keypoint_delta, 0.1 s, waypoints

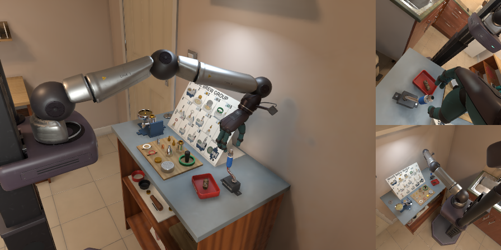R 192 528 789, 5 100 2, -89 6 -45, 49, tips 15 15 124, 24 79 125, 6 79 125, -10 40 64, -21 39 59. Base. Camera 713, 3 49 87, 100 -6 0

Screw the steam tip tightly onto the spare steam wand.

R468441495515499506486500491t500492500i500508500m500508500r500500502l500500500 B500500500
